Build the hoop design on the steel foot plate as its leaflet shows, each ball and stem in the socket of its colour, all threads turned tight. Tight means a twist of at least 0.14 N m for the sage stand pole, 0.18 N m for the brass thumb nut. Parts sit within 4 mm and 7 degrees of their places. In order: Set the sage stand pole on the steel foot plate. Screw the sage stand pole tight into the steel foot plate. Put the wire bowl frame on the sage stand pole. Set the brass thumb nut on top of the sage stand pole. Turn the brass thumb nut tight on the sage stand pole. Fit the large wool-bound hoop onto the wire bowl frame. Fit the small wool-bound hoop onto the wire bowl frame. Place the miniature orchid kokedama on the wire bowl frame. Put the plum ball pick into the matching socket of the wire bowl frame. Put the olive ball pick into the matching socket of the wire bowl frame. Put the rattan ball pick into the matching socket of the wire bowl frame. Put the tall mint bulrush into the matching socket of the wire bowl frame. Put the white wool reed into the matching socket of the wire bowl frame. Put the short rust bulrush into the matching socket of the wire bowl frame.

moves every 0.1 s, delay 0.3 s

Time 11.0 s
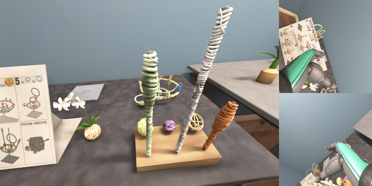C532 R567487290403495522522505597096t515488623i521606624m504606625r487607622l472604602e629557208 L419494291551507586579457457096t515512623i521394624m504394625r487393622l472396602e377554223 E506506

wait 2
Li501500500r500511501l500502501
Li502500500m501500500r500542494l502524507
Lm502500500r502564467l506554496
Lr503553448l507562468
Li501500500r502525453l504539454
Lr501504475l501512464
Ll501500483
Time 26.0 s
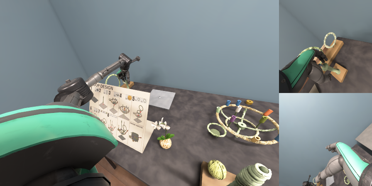C535 R613499251442495582581505558096t515488623i521606624m504606625r487607622l472604602e596565148 L463593427500600500557500418046t515484624i523423625m506423626r490460566l479461560e434549332 E548528

Lt500490500i500505500m500506499
Lt500497500i500505500
Lt501495498i499504499m500506498r500500499
Lt502480491i498512495m500513494r500500497l500500498
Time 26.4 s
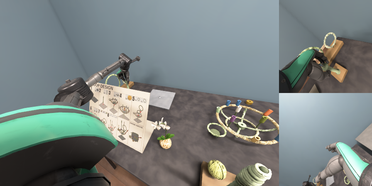C535 R613499251442495582581505558096t515488623i521606624m504606625r487607622l472604602e596565148 L463593427500600500557500418018t515471624i524437626m506438626r490460566l479461560e434549332 E548528

Lt504465483i497517492m499518490l500500497
Lt503468485i498515493m499516491r500500497
L500498499t503468484i498514494m499519490r500500497l501500497
Lt502469484i497514494m499520490r500500497
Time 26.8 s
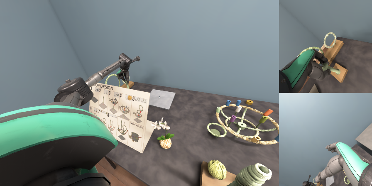C535 R613499251442495582581505558096t515488623i521606624m504606625r487607622l472604602e596565147 L463593427500600500557500418012t516468624i523442625m506440625r490460565l479461559e434549332 E548528

Lt501476489i497510496m501517492r500500497l501499498
Lt498487495i498502499m504515493r500500497l500500498
Lt497491496i499501499m501513493l500500498
Lt496493497i499499500m500512494r500499497l500500498
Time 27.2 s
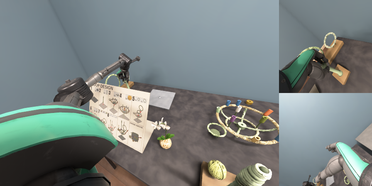C535 R613499251442495582581505558096t515488623i521606624m504606625r487607622l472604602e596565147 L463593427500600500557500418000t518459621i524449622m501441624r490460561l479461556e434549332 E548528

Lt496495498i499499501m500511495l500499498
L500498500t496496499i500498501m500513494
Lt497494498i500499500m499515492r500499499l500499499
Li500499500l500499499
hold
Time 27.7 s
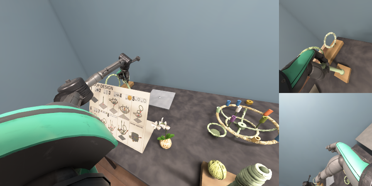C535 R613499251442495582581505558096t515488623i521606624m504606625r487607622l472604602e596565147 L463593427500600500557500418003t517461621i523448623m506438626r490459558l479460552e434549332 E548528

Lt497490496i499501500r499499499
Lt499495498i500501500m501507497
L499499499t500501500i501500500m501500500r500501500
L498500498501500501500i501499500m500499500r501501501
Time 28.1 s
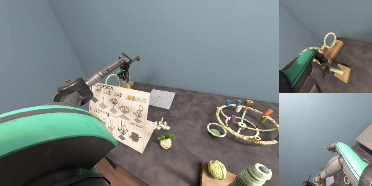C535 R613499251442495582581505558096t515488623i521606624m504606625r487607622l472604602e596565147 L463593427500600500557500418004t516462622i523446623m505440625r490458557l478459551e434549332 E548528

L498500498t500502500i500498500m500498500
L498500499t500502500i500497500m499498499
Lt500503500i500496500m500497499
Lt499512502i500487502m500491500r499501502l500501504
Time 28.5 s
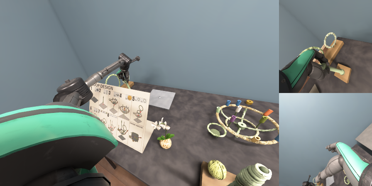C535 R613499251442495582581505558096t515488623i521606624m504606625r487607622l472604602e596565147 L463593426500600501557501418007t517464622i523446623m505438626r490459556l478459551e433549332 E548528

Lt498517502i500485502m501490501r499501506l500501503
Li500487502l500502506
Lt499506501i500493501m501496500r500500503
Li500497500r500500502l500500503
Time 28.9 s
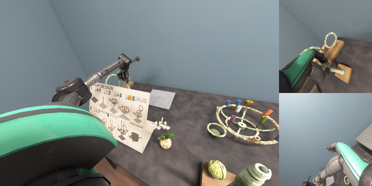C535 R613499251442495582581505558096t515488623i521606624m504606625r487607622l472604602e596565148 L462593426499600501557502418016t517468623i523441624m505434625r491459557l478459552e433549332 E548528

Li500498500r500500502l501500502
L500500499t500499500l501500502
Lr500500502
L500500500r500500502
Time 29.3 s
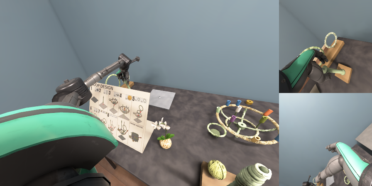C535 R613499251442495582581505558096t515488623i521606624m504606625r487607622l472604602e596565148 L462593426499600501557502418039t515481625i523427625m506426625r490460563l478461558e433549332 E548528

hold
Lt500496500i500504500m500504500
Lt500490500i500509500m500509500
Lt500487500i500512500m500512500
Lt500488500i500512500m500512500
Lt500497499i500501499m500500499
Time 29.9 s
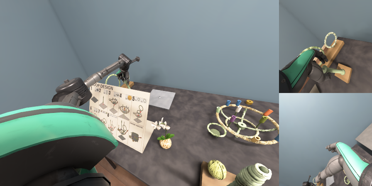C535 R613499251442495582581505558096t515488623i521606624m504606625r487607622l472604602e596565148 L462593426499600501557502418038t515480625i523427626m506426625r490460566l479461559e433549332 E548528

Lt501486494i499504497m500503496r500499498l500500498
Lt502481491i499505496m500505495r500500497
Lt502480491i499508497m500508496r500500497l501500497
Lt501482492i499508497m500511495r500500497
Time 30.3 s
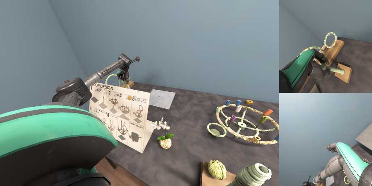C535 R613499251442495582581505558096t515488623i521606624m504606625r487607622l472604602e596565148 L462593426499600501557502418014t515468625i524440626m506438626r490460566l479461559e433549332 E548528

Lt501486494i499507498r500500497l501499497
Lt501483493i498510497m499515495r500500497
Lt501482493i498511497r500500497l500500498
Lt501481492m499515494r500500497l500500498
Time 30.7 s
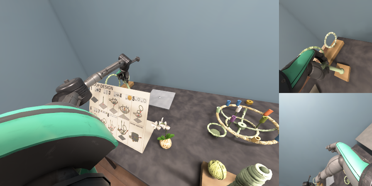C535 R613499251442495582581505558096t515488623i521606624m504606625r487607622l472604602e596565147 L462594426499600501557501418006t517460621i523441623m506437623r490460563l479461557e433549331 E548528

Lt501479491i499511496m500515494l500500498
hold
L500493499t500478491r500499498l500499499
L500484499
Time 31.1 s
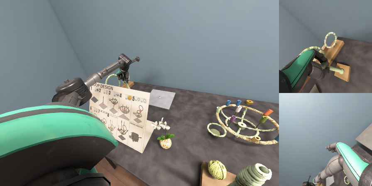C535 R613499251442495582581505558096t515488623i521606624m504606625r487607622l472604602e596565147 L462593426499600501557502418006t517462622i523443623m505439624r490460559l479460554e433549332 E548528

L503474499500500499500t500480491i498507497l500499499
L508466498499500498500t500481492i498506498r499499499l500499499e505492503
L519463496499500497500t500479491i498508497m500516492
L532463494499499494500t501477489i498509496m499517491r499498499
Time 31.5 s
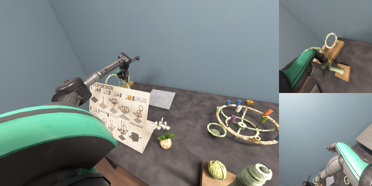C535 R613499251442495582581505558096t515488623i521606624m504606625r487607622l472604602e596565147 L462591426499600501557502418004t517461622i524445623m506439625r490459557l479459552e433548331 E548528

L541466490500498493500t501475488i498511496m499518491
L543467485500497494500i498510496
L541470477500496497500t500476489i498510496m501519491
L539474468501495499500
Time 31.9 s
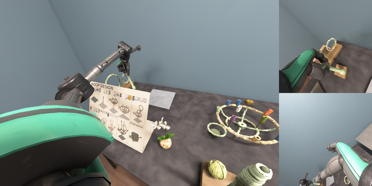C535 R613498251442495582581505558096t515488623i521606624m504606625r487607622l472604602e596565147 L470576425505600500558498418005t517461622i523445623m506438625r490458556l478458551e437545334 E548528

L537480461501494502500
L534485456501494504500t500478491i498506498m495516493e512498503
L532488462501495504500t502480492i498502499m494515493e512489503
L530489473501496505500t504483494i499500500m495514493e513475503
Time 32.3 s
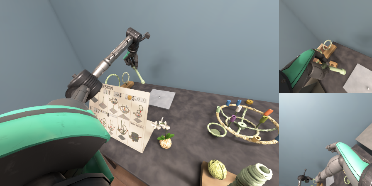C535 R613498251442495582581505558096t515488623i521606624m504606625r487607622l472604602e596565147 L488564415510599502562495422004t516462622i524447623m511438625r490457556l478458551e444545336 E548528

L528489482501496505500t504486495i500499500m498513494e515465502
L527489492500496505500t503489496m499513494e523466501
L530487514500498505500t501489496m498515493e541474501
L533489531499500505500t500488496e556481498
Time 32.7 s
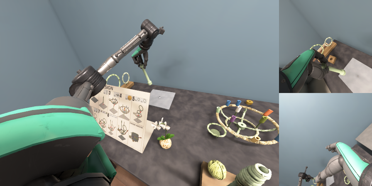C535 R613498251442495582581505558096t515488623i521606624m504606625r487607622l472604602e596565148 L502559401504600505568501427004t514461623i522448623m507437626r490457556l478458551e450540338 E548528

L531500534t499486494i499502499m499516492
L527509531499500502500t499484494i499503499
L521523518499499501500m500517491
L516537499499499500500t499483493i499504499
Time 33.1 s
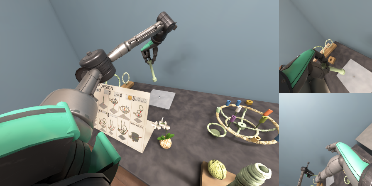C535 R613499251442495582581505558096t515488623i521606624m504606625r487607622l472604602e596565148 L515554405496600504570506429004t517461623i523447623m505439625r490457556l478458551e467528338 E548528

L511545489499499499500
L506543487499498498500i500503499
L504536489t498485494i500502499
L503530492499499499500
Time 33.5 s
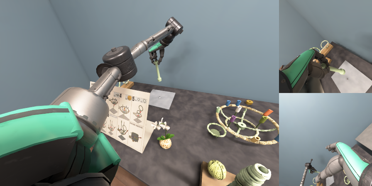C535 R613499251442495582581505558096t515488623i521606624m504606625r487607622l472604602e596565148 L524563412494600502571506430003t517461623i522448623m505439625r490457556l478458551e483530335 E548528

L502524495t497486495i500501500m500516492
L501518497t497487495
L500510499
Lt497488495i499500500m500514493
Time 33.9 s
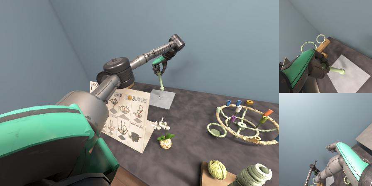C535 R613499251442495582581505558096t515488623i521606624m504606625r487607622l472604602e596565147 L526579408496600501573504431002t517461623i523448623m505439625r490457556l478458551e480538337 E548528

L499499500t497489496i500499500m500513494
Lt497490496
Lm500515492
Lt497489496
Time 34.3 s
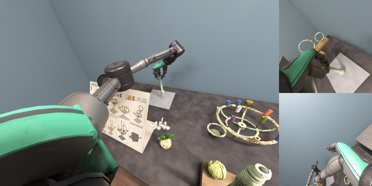C535 R613499251442495582581505558096t515488623i521606624m504606625r487607622l472604602e596565147 L527585407496600500573503431003t516461623i523448623m505439625r490457556l478458551e480541337 E548528

L500500500t497487496i500501500m500516492
L500501500499500502500t497486495i499504498
L500503501499500503500i499505498
L500504501499500504500i499503499m499515493
